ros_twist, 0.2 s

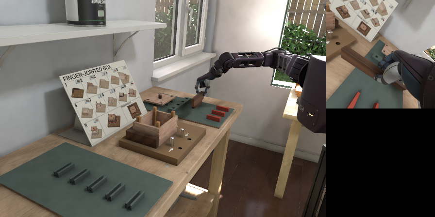R 397 -456 135, 5 9 -99, 87 -49 0, 11, tips 13 26 104, 20 50 105, 6 50 105, -8 33 49, -18 34 44. Base. Camera 614 817 549, -2 -93 -37, -100 0 5

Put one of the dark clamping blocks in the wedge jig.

twist: {linear: {x: 0.091, y: 0.214, z: 0.011}, angular: {x: -0.01, y: 0.00, z: 0.02}}
gripper: {position: 0.000}
thumb: {thumb_x: 0.000, thumb_y: 0.000, thumb_z: 0.000}
index: {index_x: 0.000, index_y: 0.000, index_z: 0.000}
middle: {middle_x: 0.000, middle_y: 0.000, middle_z: 0.000}
ring: {ring_x: 0.000, ring_y: 0.000, ring_z: 0.000}
little: {little_x: -0.002, little_y: 0.005, little_z: -0.004}
cmd_vel: {linear: {x: 0.000, y: 0.000}, angular: {z: 0.00}}
